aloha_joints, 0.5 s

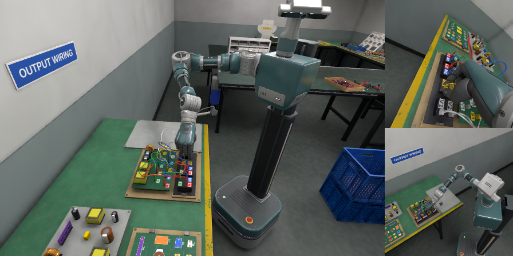R joints 85 49 -103 112 60 -38 39, 518 -41 864, -1 12 -99, 78 62 7, 0, tips 13 35 124, 18 55 125, 6 45 63, -10 43 56, -22 42 51. Torso joints 656. Base. Camera 942 457 1425, -55 -64 -54, -78 62 5
[1.478, 0.862, -1.790, 1.959, 1.047, -0.665, 0.689, 0.00, 0.013, 0.035, 0.124, 0.018, 0.055, 0.125, 0.006, 0.045, 0.063, -0.010, 0.043, 0.056, -0.022, 0.042, 0.051, 0.656, 0.000, 0.000, 0.000]

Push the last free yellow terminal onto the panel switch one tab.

[1.470, 0.858, -1.792, 1.955, 1.037, -0.663, 0.692, 0.00, 0.016, 0.050, 0.119, 0.019, 0.039, 0.119, 0.006, 0.045, 0.063, -0.010, 0.043, 0.056, -0.022, 0.042, 0.051, 0.656, 0.000, 0.000, 0.000]
